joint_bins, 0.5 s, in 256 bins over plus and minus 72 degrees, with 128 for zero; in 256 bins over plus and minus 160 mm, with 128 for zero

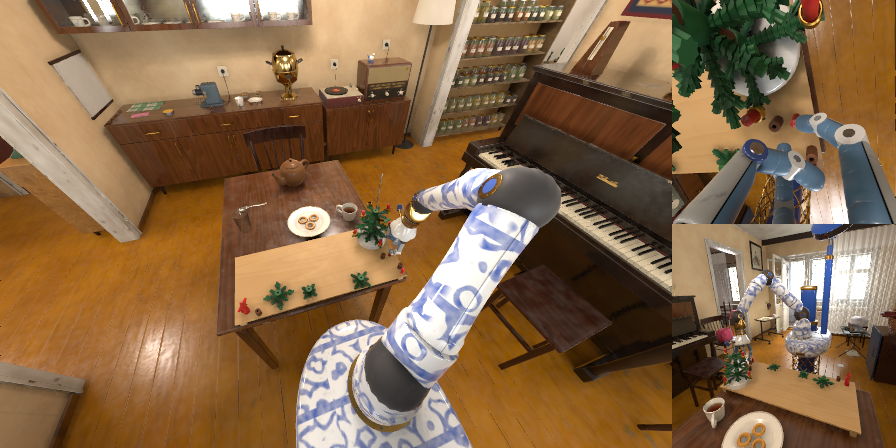R joints 66 38 35 109 -12 37 108, 450 -233 100, 17 17 -97, -70 -67 -24, 34, tips 0 29 102, 20 11 147, -20 12 146. Torso joints 514. Base. Head -18 47. Camera 16 126 778, 65 -21 -73, -31 -95 0

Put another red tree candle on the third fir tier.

125 134 123 128 126 121 128 60 128 128 128 128 128 128 128 128 128 128 128 128 128 128 128
